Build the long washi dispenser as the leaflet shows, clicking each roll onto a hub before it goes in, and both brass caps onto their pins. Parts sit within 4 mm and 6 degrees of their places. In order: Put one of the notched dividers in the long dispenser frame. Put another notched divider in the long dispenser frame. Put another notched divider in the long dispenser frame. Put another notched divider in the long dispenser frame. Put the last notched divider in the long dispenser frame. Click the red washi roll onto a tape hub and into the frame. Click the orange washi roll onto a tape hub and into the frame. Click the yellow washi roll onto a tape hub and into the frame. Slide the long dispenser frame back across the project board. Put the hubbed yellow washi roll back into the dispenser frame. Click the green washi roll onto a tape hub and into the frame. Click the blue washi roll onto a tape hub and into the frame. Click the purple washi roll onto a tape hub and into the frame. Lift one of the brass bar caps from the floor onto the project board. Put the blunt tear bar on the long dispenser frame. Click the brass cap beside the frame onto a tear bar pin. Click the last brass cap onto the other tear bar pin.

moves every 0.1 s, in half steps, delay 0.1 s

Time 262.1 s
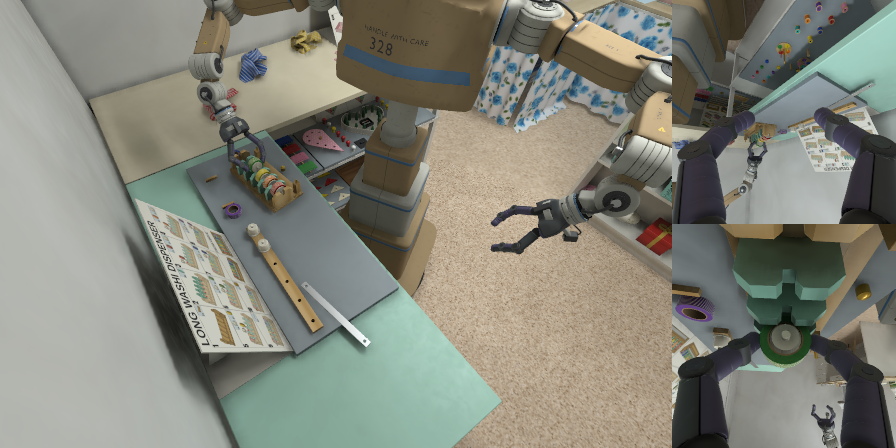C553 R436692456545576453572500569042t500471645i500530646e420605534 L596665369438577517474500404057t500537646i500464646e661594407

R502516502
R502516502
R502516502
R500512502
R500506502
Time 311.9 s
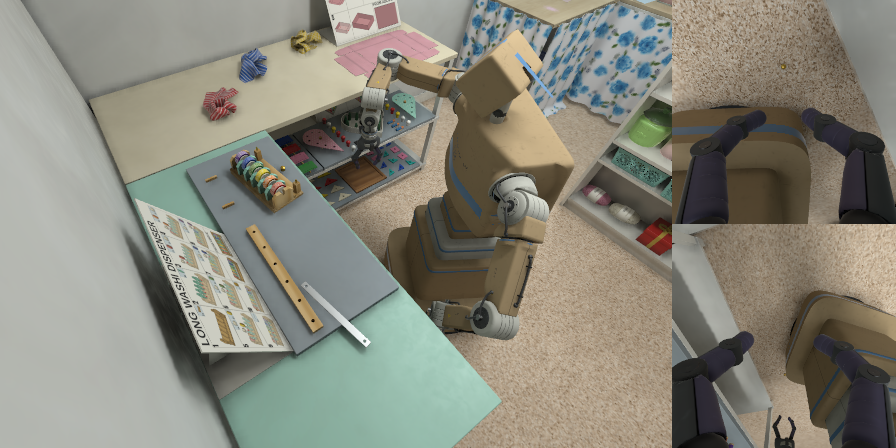C553 R533752521500600500595500530058t500463646i500537646e551670568 L589834368500600500400500495033t500525646i500475646e605717339

R502530502e494532499 L504528502e510536499
R502546502500500498500e492546501 L504544502e510550501
R502552502e492550499 L502552500500500500500e507554505
R502548502e492548501 L502546500e504550503
R502544500e492546501 L502542502e504548502
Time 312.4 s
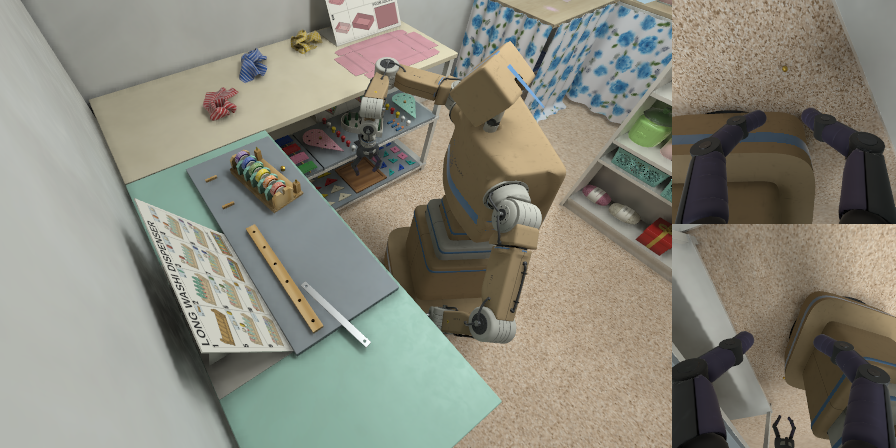C553 R533763521501600500595499530058t500463646i500537646e550679568 L590844368501600500400501495033t500525646i500475646e608727339

R500536500e492540499 L500536502e502544498
R502540500e492544501 L500542500e502548500
R502538500e492544501 L498540498e504546500
R500538500e492542501 L500538500e504544500
R500528502500500502500e492534501 L498528500e503538496
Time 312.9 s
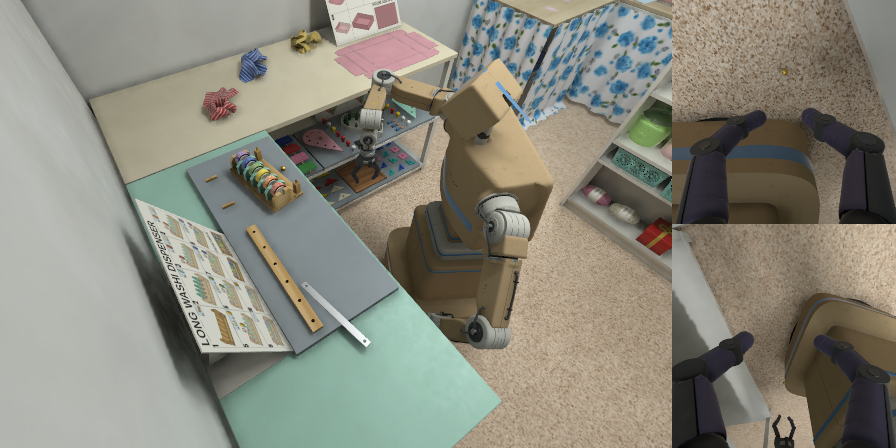C553 R533774521501600499595499530058t500463646i500537646e548690569 L590856368501600500400501495033t500525646i500475646e609739339

R502514502e494522501 L496514500e505526491
L498502500500500502500
hold
hold
hold
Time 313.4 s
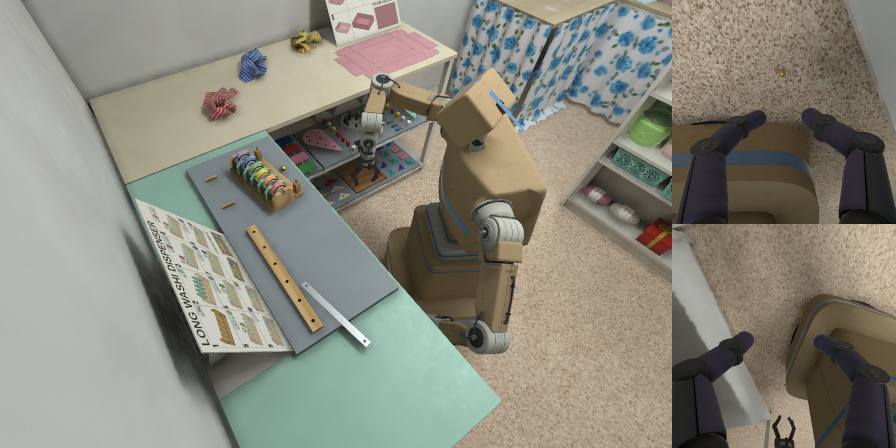C553 R533777521500600500595500530058t500463646i500537646e547695569 L589858368500600500400500495033t500525646i500475646e610744337

hold
R500504500 L502504500
R502516500e496518498 L504514502e502520502
R502530502e494534501 L506528501500500498500e504536500
R502544502500500498500e490548501 L504542502e502548500
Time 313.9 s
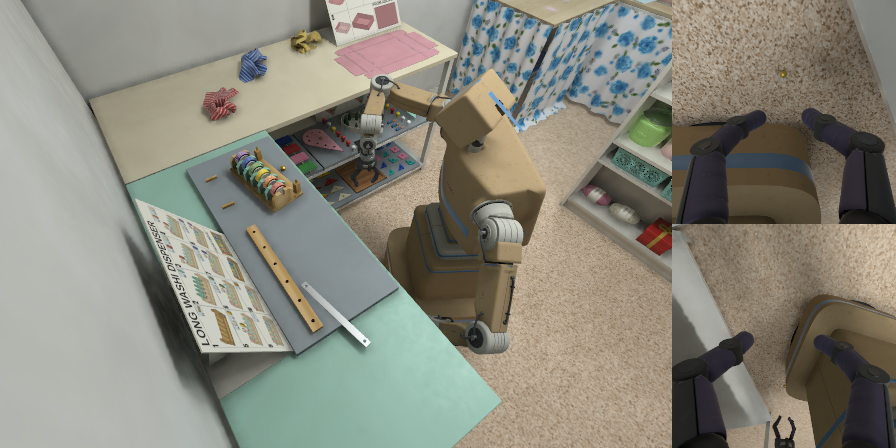C553 R533781521501600500595500530058t500463646i500537646e546698569 L590862368501600500400501495033t500525646i500475646e611748338

R502552500e490554501 L502552500e498552504
R502554500e490554499 L504554502e499552506
R502544502e490546501 L502542502e500546502
R502540502e490542501 L500538500e500544500
R502540500e490542501 L502538500e498544498
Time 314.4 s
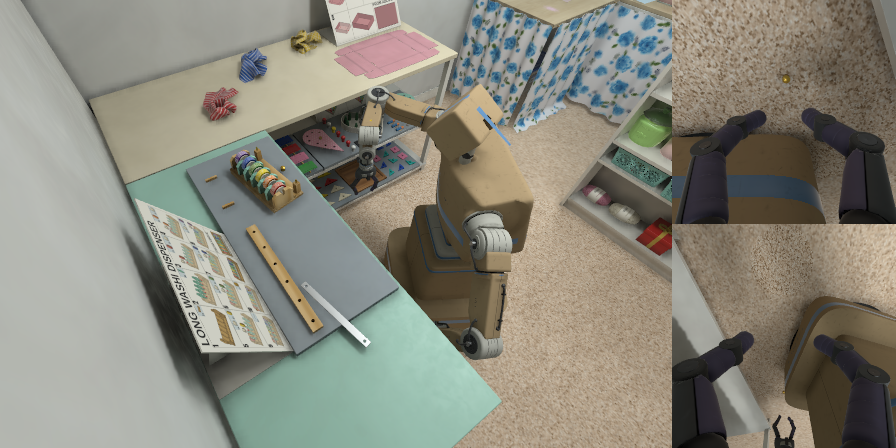C553 R534793521501600500595499531058t500463646i500537646e544709570 L591874368501600500400501495033t500525646i500475646e611758338

R500542500e490546499 L500542500e498546498
R500538500e490544501 L498540500e498544498
R500540502e490544501 L500540500e498544500
R502536500e490540501 L498536500e498540498
R502532500e490538501 L498532498e500540496
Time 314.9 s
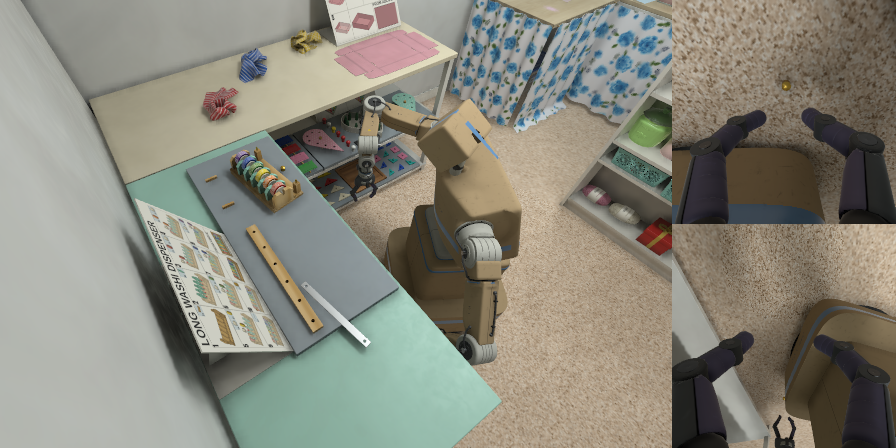C553 R533805521501600500595499530058t500463646i500537646e541722570 L591887368501600500400501495033t500525646i500475646e610772338

R500522500500500502500e490532501 L496524498e501534492
L496510500500500502500
L496500500
hold
hold
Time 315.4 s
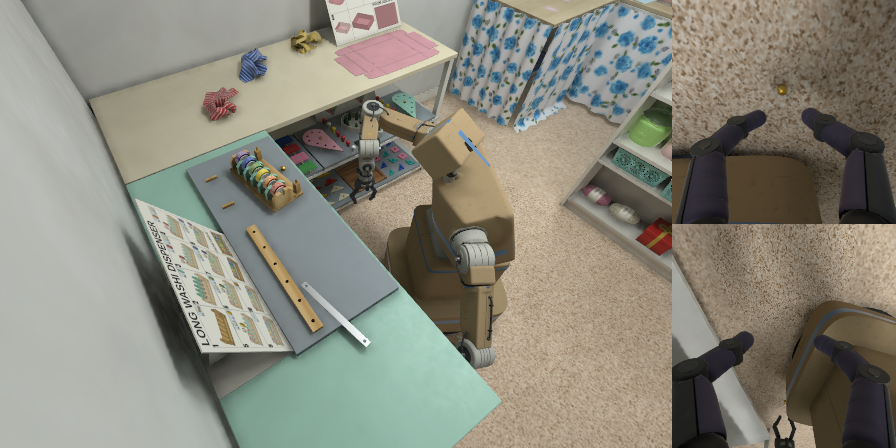C553 R533808521500600500595500530058t500463646i500537646e540726571 L589890368500600500400500495033t500525646i500475646e611776336

hold
L502512504t500498500i500502500
L504526503498500500500t500497499i500505499
L504540503t500499500i500501500
L505548505
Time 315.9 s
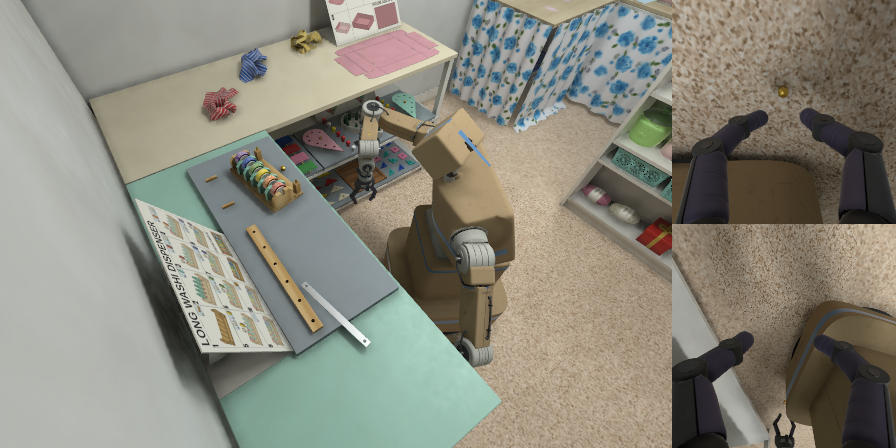C553 R533808521500600500595500530058t500463646i500537646e540726570 L590894369500600500400500495029t500523645i500478646e611778338

L502546504i500499501
L500538500
L500528500
L500516500
L502506500
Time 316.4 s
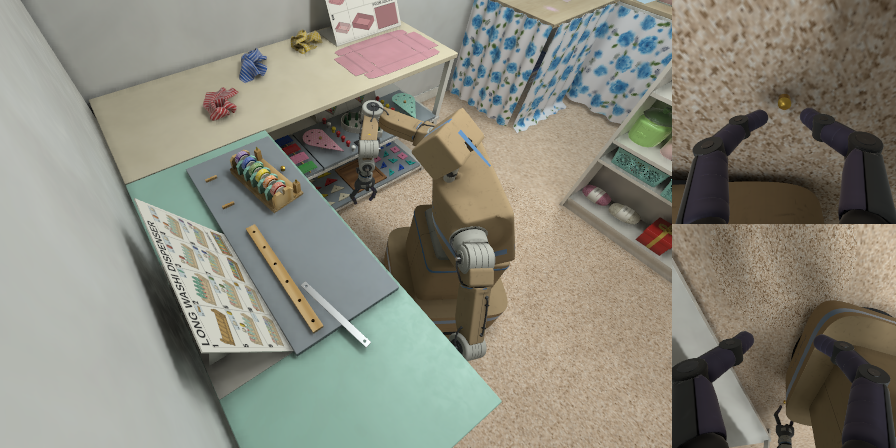C553 R533808521500600500595500530058t500463646i500537646e540726570 L590905369500600500400500495030t500524646i500477647e610786345

hold
hold
L500498500
hold
L498504500
L498512500
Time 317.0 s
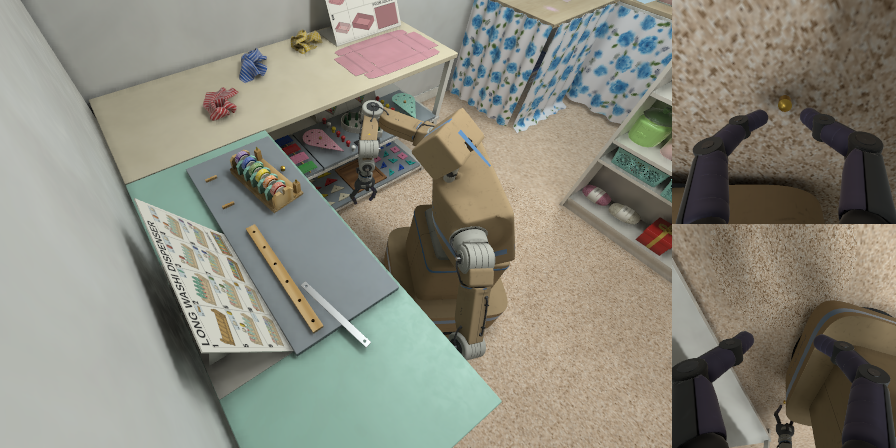C553 R533808521500600500595500530058t500463646i500537646e540726570 L590905369500600500400500495030t500524646i500477647e609786346

L500518500
L500520498
L500520500
L500516500
L502510500
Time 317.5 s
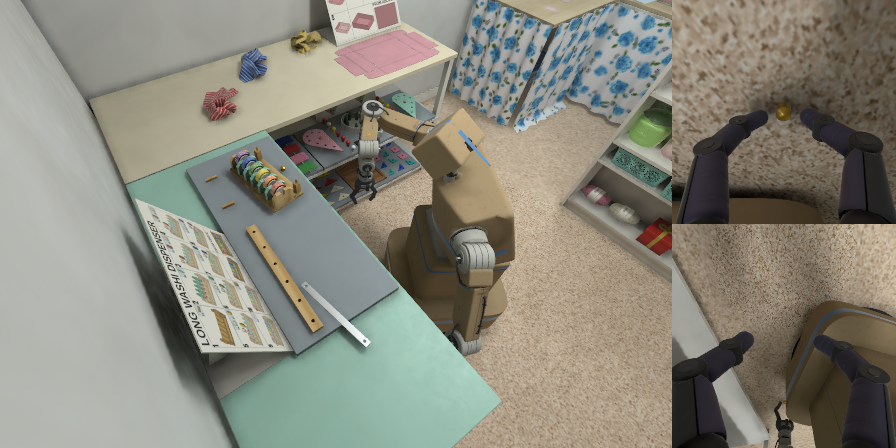C553 R533808521500600500595500530058t500463646i500537646e540726570 L590911369500600500400500495030t500524646i500477647e608790350

L502506500
L500502500
hold
hold
Lt500495500i500506499
Li500506500
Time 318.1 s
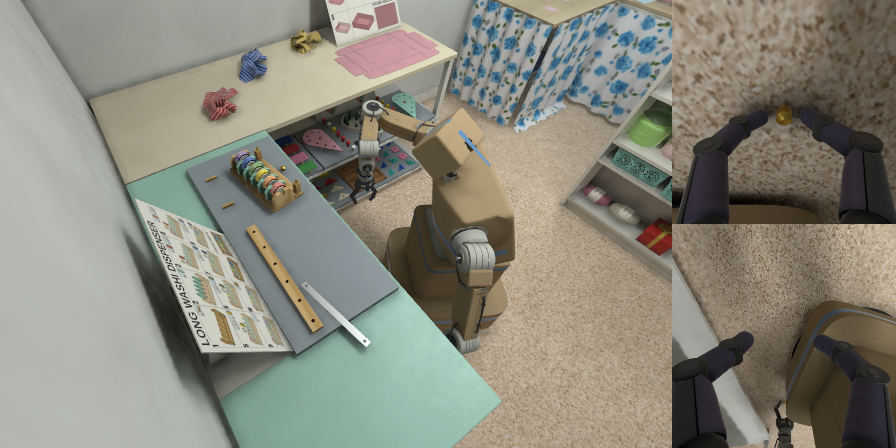C553 R533808521500600500595500530058t500463646i500537646e540726570 L590913369500600500400500495030t500524646i500477647e608791352

Lt500495500i500506500
Lt500495500i500505500
Lt500495500i500506500
Lt500495500i500506500
Lt500498500i500501500
